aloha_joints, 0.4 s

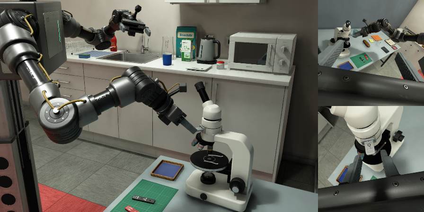R joints 37 43 -28 101 -60 -42 -95, 643 -318 1036, 69 19 -70, 26 -97 -1, 40. L joints 46 56 -22 127 -48 20 -86, 463 164 1310, 20 -97 -17, -96 -23 18, 110. Torso joints 872. Camera 482 -1265 1451, 6 94 -33, 100 -6 0
[0.804, 0.976, -0.387, 2.210, -0.835, 0.356, -1.497, 1.00, 0.653, 0.749, -0.490, 1.755, -1.056, -0.727, -1.664, 0.37, 0.872]

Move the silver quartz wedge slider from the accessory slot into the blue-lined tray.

[0.804, 0.976, -0.387, 2.210, -0.835, 0.356, -1.496, 1.00, 0.699, 0.699, -0.517, 1.650, -1.007, -0.725, -1.744, 0.37, 0.872]
